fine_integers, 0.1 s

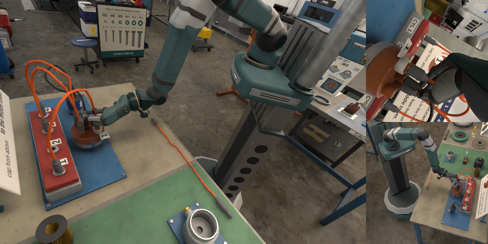R 630 340 970, 96 -8 -28, 8 100 0, 3, tips 14 36 125, 21 54 125, 4 53 126. Base. Camera 356 800 1403, -6 -77 -63, -97 -10 21
62962,34028,96962,798,18545,-533,291,1414,3564,12476,2114,5440,12497,450,5270,12566,0,0,0

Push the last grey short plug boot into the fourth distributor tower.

63020,33906,95740,772,18622,-569,0,1572,4434,12188,2062,5082,12330,416,4832,12380,-1,0,-1
